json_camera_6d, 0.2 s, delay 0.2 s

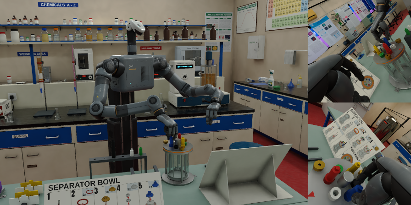R 92 195 1489, 4 98 17, 71 9 -69, 3, tips 17 33 123, 25 60 125, 6 45 63, -14 43 57. L 340 122 1647, -11 99 -13, 34 16 93, 19, tips 16 -22 123, 26 -71 125, 6 -44 74, -13 -41 66. Base. Camera 730, -2 -98 -20
{"right": {"position": [0.092, 0.195, 1.489], "rotation": [0.699, -0.153, 0.698, 0.714, 0.092, -0.694], "gripper": 0.003, "thumb": [0.017, 0.033, 0.123], "index": [0.025, 0.060, 0.125], "middle": [0.006, 0.045, 0.063], "ring": [-0.014, 0.043, 0.057]}, "left": {"position": [0.340, 0.122, 1.647], "rotation": [-0.935, -0.056, 0.350, 0.337, 0.163, 0.927], "gripper": 0.019, "thumb": [0.016, -0.022, 0.123], "index": [0.026, -0.071, 0.125], "middle": [0.006, -0.044, 0.074], "ring": [-0.013, -0.041, 0.066]}, "base": [0.000, 0.000, 0.000]}

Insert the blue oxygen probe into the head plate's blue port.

{"right": {"position": [0.091, 0.206, 1.490], "rotation": [0.700, -0.153, 0.697, 0.713, 0.098, -0.695], "gripper": 0.000, "thumb": [0.023, 0.058, 0.115], "index": [0.023, 0.036, 0.113], "middle": [0.006, 0.045, 0.063], "ring": [-0.013, 0.043, 0.057]}, "left": {"position": [0.340, 0.123, 1.647], "rotation": [-0.935, -0.057, 0.350, 0.337, 0.162, 0.927], "gripper": 0.019, "thumb": [0.017, -0.022, 0.123], "index": [0.026, -0.071, 0.125], "middle": [0.006, -0.044, 0.074], "ring": [-0.013, -0.041, 0.066]}, "base": [0.000, 0.000, 0.000]}
